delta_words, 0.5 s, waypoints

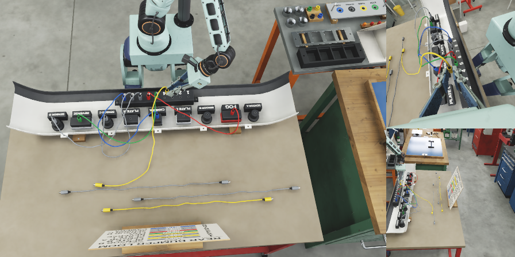R -26 1246 731, -67 74 -7, -8 2 100, 13. Base. Camera 1397, 4 91 41, 100 -5 0

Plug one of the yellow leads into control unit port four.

R left 14 down 46 away 17 tipleft 3 close 13
